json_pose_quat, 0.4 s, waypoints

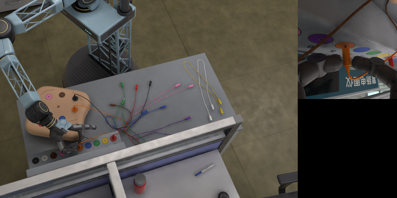R 652 574 128, -20 70 -69, -98 -20 8, 13, tips 0 -20 158, 30 114 166, 0 17 160, -30 114 166. Base. Camera 952 1186 1811, -39 -28 -88, -67 74 6
{"arm": {"position": [0.652, 0.574, 0.128], "rotation": [0.219, -0.701, 0.594, 0.327], "gripper": 0.013, "thumb": [0.000, -0.020, 0.158], "index": [0.030, 0.114, 0.166], "middle": [0.000, 0.017, 0.160], "ring": [-0.030, 0.114, 0.166]}, "base": [0.000, 0.000, 0.000]}

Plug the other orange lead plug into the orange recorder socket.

{"arm": {"position": [0.650, 0.582, 0.124], "rotation": [0.222, -0.699, 0.595, 0.329], "gripper": 0.012, "index": [0.030, 0.124, 0.157], "middle": [0.000, 0.017, 0.161], "ring": [-0.030, 0.124, 0.157]}}
